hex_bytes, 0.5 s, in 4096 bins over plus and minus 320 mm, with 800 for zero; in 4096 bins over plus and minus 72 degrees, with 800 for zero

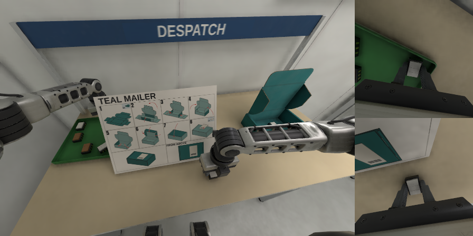R 134 472 171, 0 100 0, 98 0 19, 33. L -359 469 440, 0 100 0, 93 0 37, 33. Base. Head -3 46. Camera 1310, 0 72 70, 100 0 0

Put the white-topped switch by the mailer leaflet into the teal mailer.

91F9EB617800800800D1968B6665EE7FD7F881DD21800800800800800
